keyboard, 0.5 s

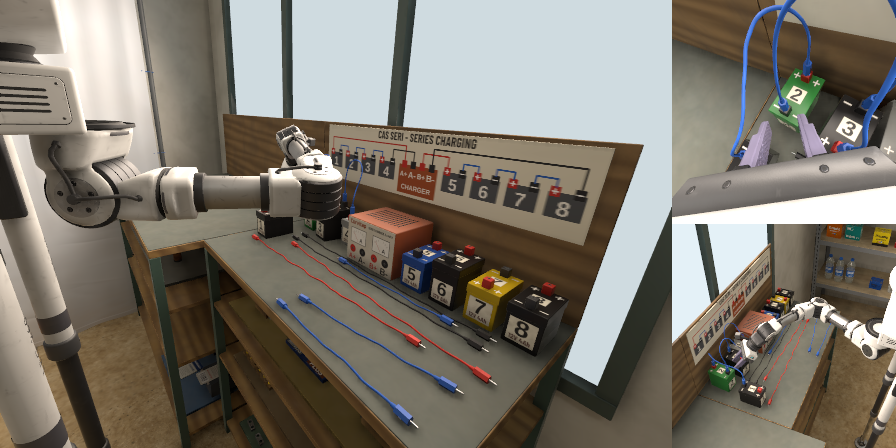R -90 242 1060, 17 74 65, 97 0 -25, 37. Base. Camera 410, 1 33 94, 100 -4 0

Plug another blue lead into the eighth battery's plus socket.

> a9 f5 s98 k14 q13 j1
